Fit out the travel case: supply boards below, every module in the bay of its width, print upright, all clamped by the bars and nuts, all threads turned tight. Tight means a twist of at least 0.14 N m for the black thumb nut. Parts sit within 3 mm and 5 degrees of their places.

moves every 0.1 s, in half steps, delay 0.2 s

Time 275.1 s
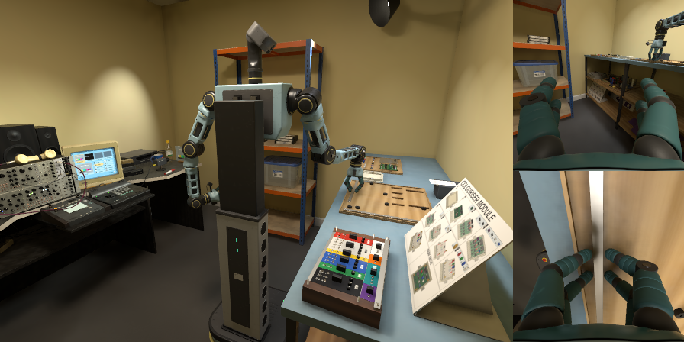C516 R635635604500600500589500454016t519484631i519516631m481516631r481484631e577573555 L456642619585490552552496415112t519566631i519434631m481434631r481566631e414571593

Rm500496500
Rm500496500
Rt500499500i500494500m500501500r500501500
Ri500493500r500499500
Ri500493499
Ri500492499
Ri500491499
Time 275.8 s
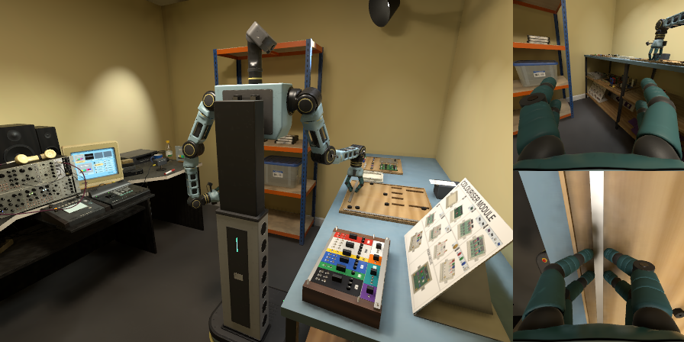C516 R636635604500600500589500454012t519485631i519514633m481515631r481486631e577573555 L456642619585490552552496415112t519566631i519434631m481434631r481566631e414571593

hold
Rt500501500i500492498m500499500r500502500
Rt500510496i500480490m500485494r500516493
Rt500520490i500467480m500472485r500529484
Rt500525486i500460471m500465477r500536475
Rt500519490i500465476m500472483r500530481
R498506499t500514492i500473482m500477486r500525484
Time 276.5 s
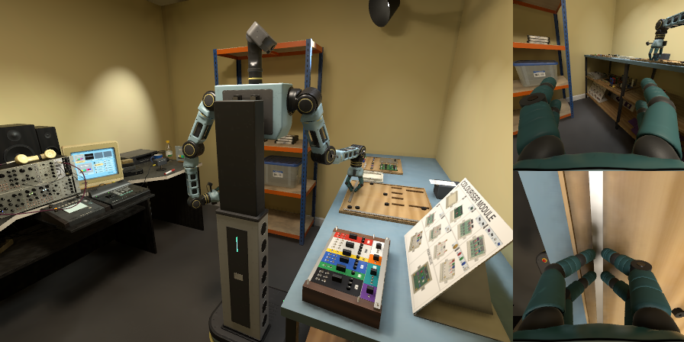C516 R636635604500600500589500454000t519492628i519505629m481507628r481493629e577573555 L456642619585490552552496415112t519566631i519434631m481434631r481566631e414571593

R498502499t500515492i500472481m500476485
R498498499t500516491i500471480m500475484r500527482
R498492499t500517491i500470479m500474483
R498482499t500518490i500469478m500473482r500529480
R499474496i500468476m500472480
R500468492
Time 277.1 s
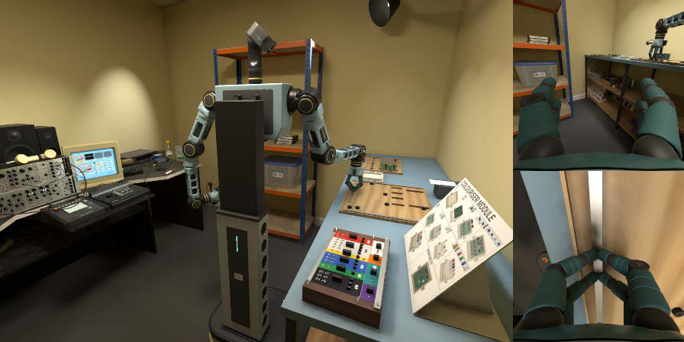C516 R635634604500600500589500454000t519492628i519505630m481507628r481493629e577573555 L456642620585491552552496415112t519566631i519434631m481434631r481566631e414571593

R504468482500498500500
R509472471
R514478459
R516484446
R519492435
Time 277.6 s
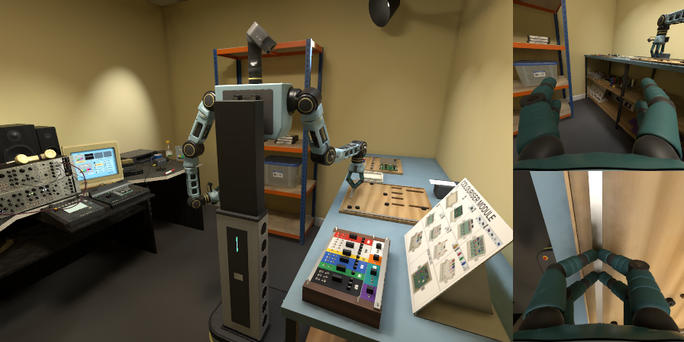C516 R636628601500600500589500455000t519492628i519506630m481507628r481493629e577574552 L456642620585490552552496415112t519566631i519434631m481434631r481566631e414571593

R523496425
R524498421t500519489r500530479
R525498418
R523498419
R525498418500498500500
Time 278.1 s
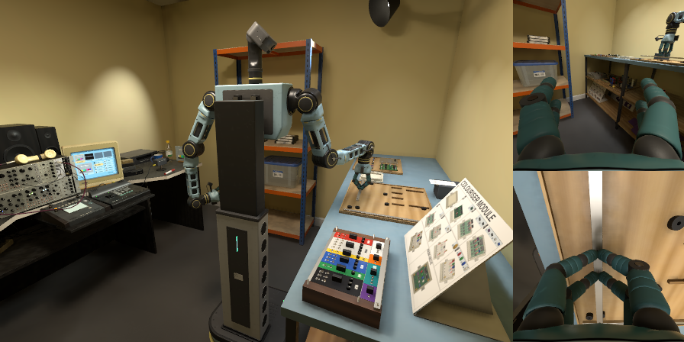C516 R641627585500600500589500455000t519492628i519506630m481507628r481493629e577575544 L456642619585490552552496415112t519566631i519434631m481434631r481566631e414571593

R524500419
R525498418
R525498418
R524498419
R523498419
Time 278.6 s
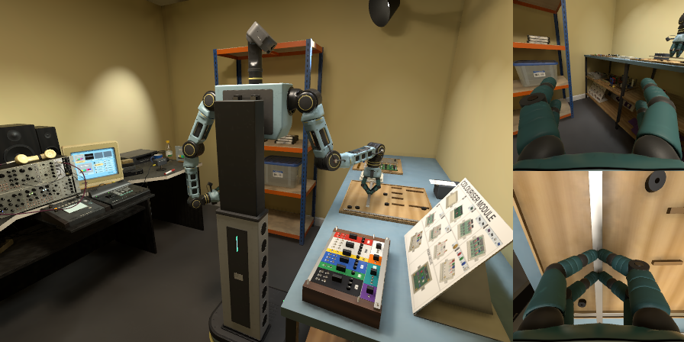C516 R646627569500600500590501456000t519492628i519506630m481507628r481493629e578575535 L456642619585490552552496415112t519566631i519434631m481434631r481566631e414571593

R524498419
R523500419
R525498418
R525500418
R526498420499498498500
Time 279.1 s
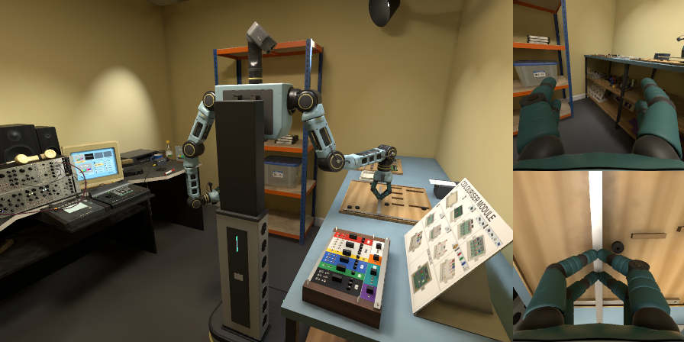C516 R652627550499600500590501456000t519492628i519506630m481507628r481493629e580574527 L456642619585490552552496415112t519566631i519434631m481434631r481566631e414571593

R524500421
R521500426
R519504433
R516506444
R513510455498500501500
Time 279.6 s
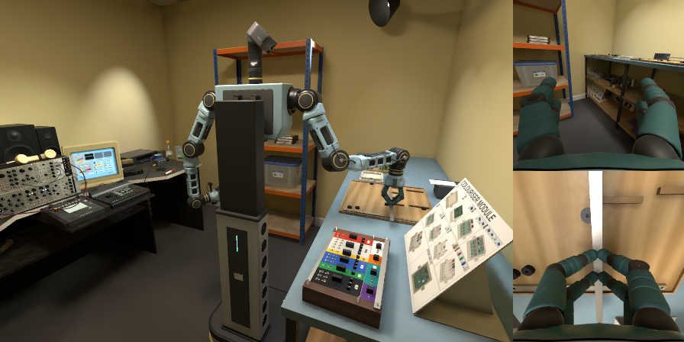C516 R657627534500600501590500457000t519492628i519506630m481507628r481493629e582572521 L456642619585490552552496415112t519566631i519434631m481434631r481566631e414571593

R509514466
R507518479
R501518489
hold
hold
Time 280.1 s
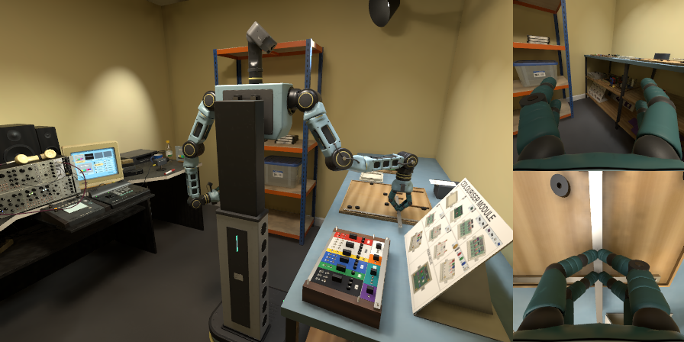C516 R660630527499600500590501457000t519492628i519506630m481507628r481493629e584570519 L456642619585490552552496415112t519566631i519434631m481434631r481566631e414571593

hold
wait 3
R499498502
hold
hold
hold
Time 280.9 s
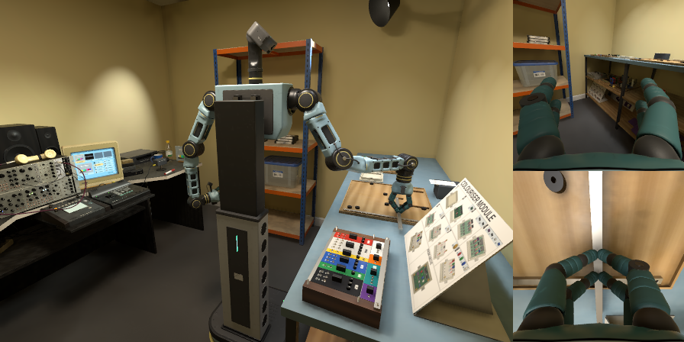C516 R660632527500600500590500457000t519492628i519506630m481507628r481493629e584571519 L456642619585490552552496415112t519566631i519434631m481434631r481566631e414571593

hold
R498500501
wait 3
Rt500518489i500468476
R498496499t500513493i500476484m500480487r500522486
Rt500502500i500494496m500495498r500506497
R498494501t500493502i500508501m500507502r500493502
R506496513t500492503i500510502m500510503r500491503
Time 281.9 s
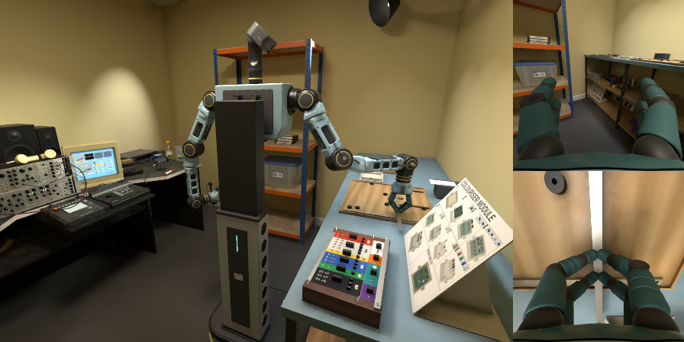C516 R660632527500600500590500457000t519492628i519506630m481507628r481493629e584571519 L456642619585490552552496415112t519566631i519434631m481434631r481566631e414571593

R511496526i500511502m500510503r500491503
R520498542i500506501m500506501r500495501
R525498555t500499500m500502500
R529498562
R528498565
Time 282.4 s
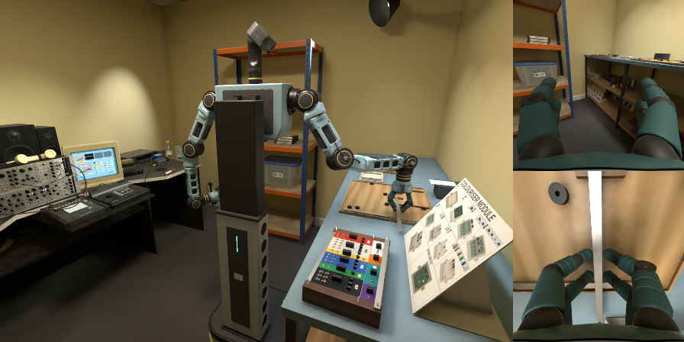C516 R662631532499600500590500457015t519484631i519516631m481516631r481484631e587570522 L456642619585490552552496415112t519566631i519434631m481434631r481566631e414571593

R525496555
R518496543502498499500
R511498524
R505498511
hold
